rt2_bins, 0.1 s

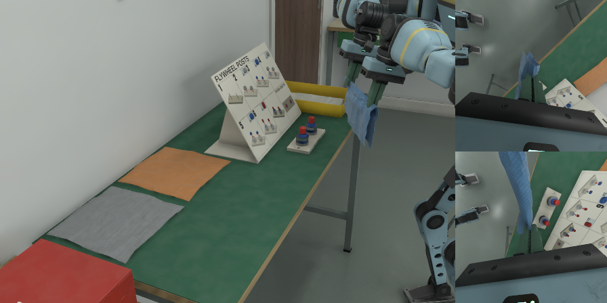R 434 -94 213, 25 -1 -97, 97 1 25, 2. L 438 92 213, 25 0 -97, 97 1 25, 2. Base. Camera 967 1279 721, -9 -88 -46, -99 12 -4

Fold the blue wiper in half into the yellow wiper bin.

0 128 128 128 128 128 128 248 128 128 128 128 128 128 248 122 114 131
